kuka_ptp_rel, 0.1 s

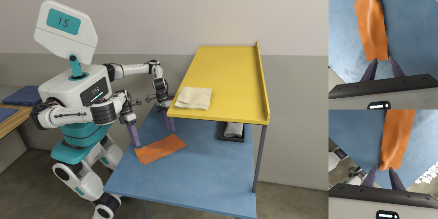R joints 101 -1 -103 115 85 -91 63, 324 2 59, 27 -21 -94, 75 -57 34, 44. L joints 75 55 -78 119 73 -76 -64, 459 171 59, 27 -21 -94, -74 58 -34, 44. Torso joints 289. Base. Camera 887 -815 841, -36 77 -52, 92 37 -9

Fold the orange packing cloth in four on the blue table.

R: PTP_REL {A1 0.15, A2 2.45, A3 0.94, A4 0.37, A5 0.40, A6 0.99, A7 -4.72}
L: PTP_REL {A1 0.71, A2 -1.12, A3 0.25, A4 -0.54, A5 0.77, A6 -1.97, A7 3.36}
